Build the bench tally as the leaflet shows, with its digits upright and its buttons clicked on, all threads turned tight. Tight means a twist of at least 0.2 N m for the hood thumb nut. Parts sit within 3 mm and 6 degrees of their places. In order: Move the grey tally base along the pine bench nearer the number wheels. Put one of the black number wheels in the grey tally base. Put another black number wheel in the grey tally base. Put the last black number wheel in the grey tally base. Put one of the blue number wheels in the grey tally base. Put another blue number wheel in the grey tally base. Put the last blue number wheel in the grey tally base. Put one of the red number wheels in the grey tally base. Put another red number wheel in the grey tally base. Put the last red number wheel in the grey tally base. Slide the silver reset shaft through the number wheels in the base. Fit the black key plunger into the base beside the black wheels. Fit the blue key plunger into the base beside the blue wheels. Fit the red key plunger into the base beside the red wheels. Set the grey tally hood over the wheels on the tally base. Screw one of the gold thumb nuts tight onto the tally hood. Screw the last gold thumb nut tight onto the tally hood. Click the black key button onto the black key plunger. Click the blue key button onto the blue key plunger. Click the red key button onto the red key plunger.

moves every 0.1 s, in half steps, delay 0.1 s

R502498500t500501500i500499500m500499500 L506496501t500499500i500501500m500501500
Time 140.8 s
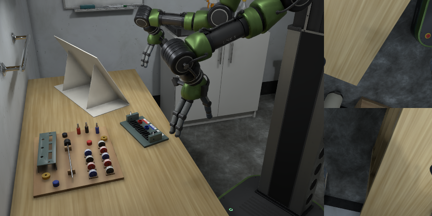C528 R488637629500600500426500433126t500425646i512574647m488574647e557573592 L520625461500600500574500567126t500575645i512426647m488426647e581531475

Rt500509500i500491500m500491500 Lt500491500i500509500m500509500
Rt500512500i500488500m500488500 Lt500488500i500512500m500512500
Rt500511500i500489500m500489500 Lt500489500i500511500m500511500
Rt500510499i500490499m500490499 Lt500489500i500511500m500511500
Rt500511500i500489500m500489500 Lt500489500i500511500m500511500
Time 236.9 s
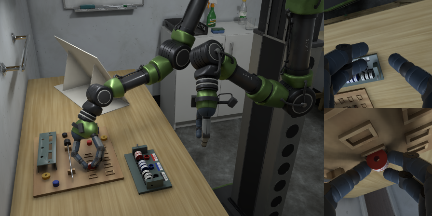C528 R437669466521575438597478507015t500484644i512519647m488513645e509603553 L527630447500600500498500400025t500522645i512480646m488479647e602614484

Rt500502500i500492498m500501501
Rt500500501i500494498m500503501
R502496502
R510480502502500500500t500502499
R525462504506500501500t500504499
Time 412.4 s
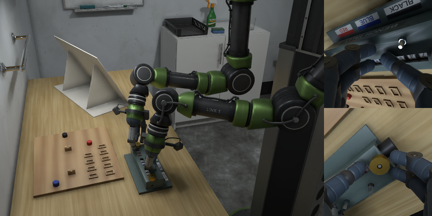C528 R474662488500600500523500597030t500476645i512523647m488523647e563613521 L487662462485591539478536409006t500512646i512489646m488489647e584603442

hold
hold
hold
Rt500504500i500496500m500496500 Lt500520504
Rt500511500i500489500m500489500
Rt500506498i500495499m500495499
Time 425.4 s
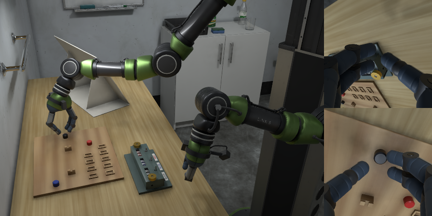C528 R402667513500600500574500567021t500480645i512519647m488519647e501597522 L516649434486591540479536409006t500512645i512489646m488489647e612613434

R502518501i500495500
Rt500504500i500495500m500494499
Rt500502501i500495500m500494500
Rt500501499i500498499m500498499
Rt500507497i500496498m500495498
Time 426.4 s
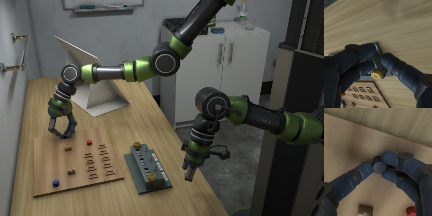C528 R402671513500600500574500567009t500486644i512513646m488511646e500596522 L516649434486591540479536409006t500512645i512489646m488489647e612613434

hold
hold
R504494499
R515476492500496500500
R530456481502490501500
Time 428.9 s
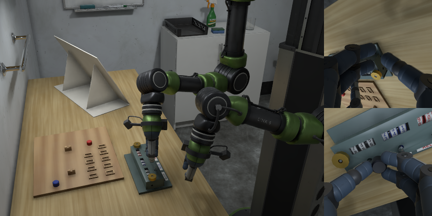C528 R490655458499600505497495600009t500485644i512512646m488511646e559614523 L516649433486591540479536409006t500512645i512489646m488489647e611613434

R517502490
R507500496498498499500
hold
hold
hold
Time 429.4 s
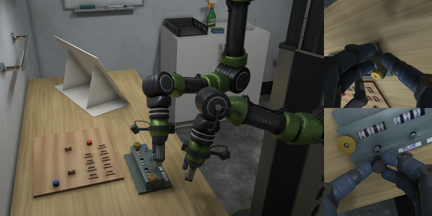C528 R495656455500600505493495600009t500485644i512512646m488511646e560614524 L516649433486591540479536409006t500512645i512489646m488489647e611613434

hold
hold
hold
R499500502
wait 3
R496506499
R490512499
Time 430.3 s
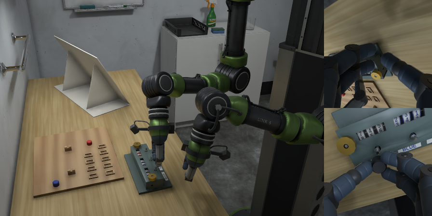C528 R494656455500600505493495600009t500485644i512512646m488511646e560614524 L516649433486591540479536409006t500512645i512489646m488489647e611613434

R488514499498502501500
R490510499
R496508501
R499508502
R501510502
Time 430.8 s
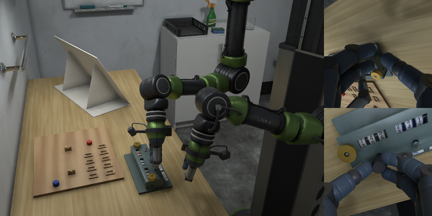C528 R492659455499600504493496600009t500485644i512512646m488511646e559614523 L516649433486591540479536409006t500512645i512489646m488489647e611613434

R502510501
R502508501
hold
hold
hold
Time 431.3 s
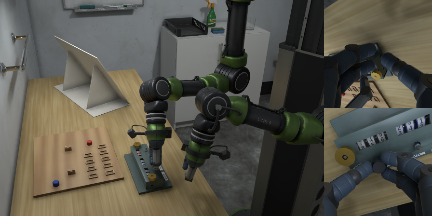C528 R492660455499600504493496600009t500485644i512512646m488511646e559614523 L516649433486591540479536409006t500512645i512489646m488489647e611613434

hold
R502502501
R502506501
R502512501
R502514501
R502514501
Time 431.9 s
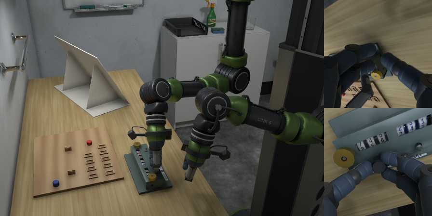C528 R492662455499600504493496600009t500485644i512512646m488511646e559614523 L516649433486591540479536409006t500512645i512489646m488489647e611613434

R502514501
hold
Rt500510496i500492497
R502496501
R502488501
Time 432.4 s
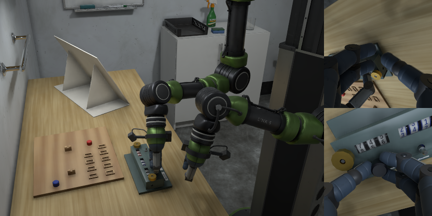C528 R492663455499600504493496600007t500486644i512511645m488510646e559614523 L516649433486591540479536409006t500512645i512489646m488489647e611613434

R502482501
R502480501
hold
hold
hold
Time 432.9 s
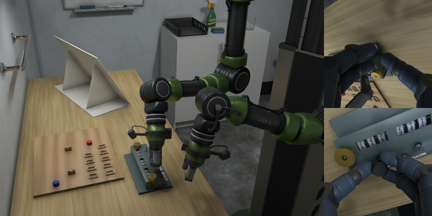C528 R492661455499600504493496600007t500486644i512511645m488510646e559614523 L516649433486591540479536409006t500512645i512489646m488489647e611613434

hold
hold
R502508501
R502516501
R502524501
R502526501
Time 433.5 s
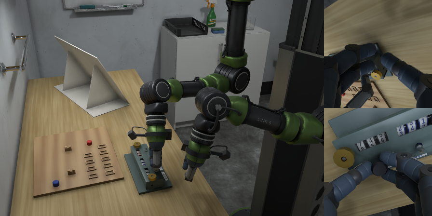C528 R492662455499600504493496600007t500486644i512511645m488510646e559614523 L516649433486591540479536409006t500512645i512489646m488489647e611613434

R502524501
R501522502
R501522502
hold
R501510502
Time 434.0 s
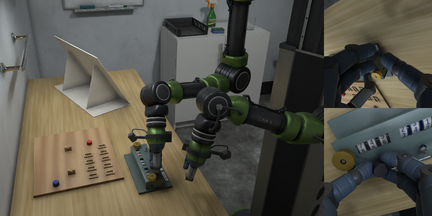C528 R492664455499600503493497600007t500487643i512512645m488511645e559613523 L517649434486591540479536409006t500512645i512489646m488489647e611612434

R501498504
R501492504
R501486502
hold
R504488501t500510496i500492497
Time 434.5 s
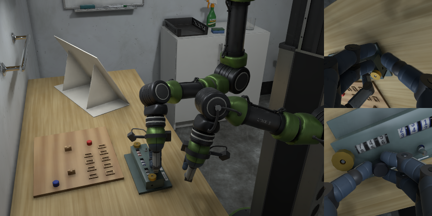C528 R492662455499600504493496600007t500486644i512511645m488511646e559614523 L516649433486591540479536409006t500512645i512489646m488489647e611613434

hold
hold
hold
hold
R500504500t500516493i500487495m500487495
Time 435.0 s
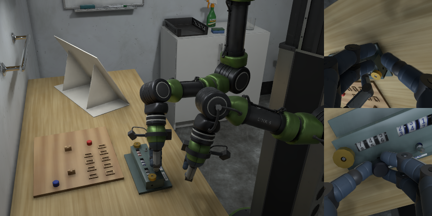C528 R492662455499600504493496600007t500487644i512512645m488511646e559614523 L516649433486591540479536409006t500512645i512489646m488489647e611613434

R502508501i500488495m500488495
R502508501t500505498i500496499m500496499
R502506501t500498500i500501500m500501500
Rt500497500i500502500m500502500
Rt500497500i500503499m500503499
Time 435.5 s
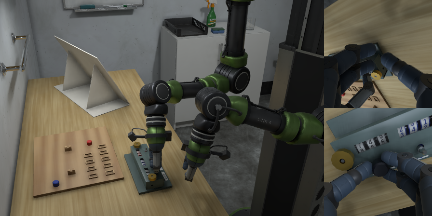C528 R492663455499600504493496600010t500485644i512513646m488512646e560614523 L516649433486591540479536409006t500512645i512489646m488489647e611613434

Ri500502500
hold
Ri500502500m500503500
Rt500499501i500502501m500504501
Rt500498501i500503501
R502498501
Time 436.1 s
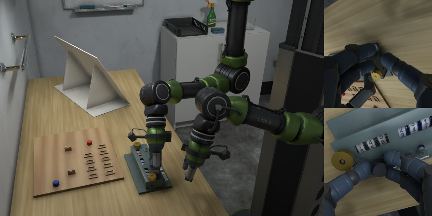C528 R492663455499600504493496600017t500483644i512516646m488517646e560614523 L516649433486591540479536409006t500512645i512489646m488489647e611613434

Rt500498501
R502498501
R502494501t500498501
R502486501
R502470501
R502458501t500504500i500496500m500496500
R501464504496498499500t500505500i500495500
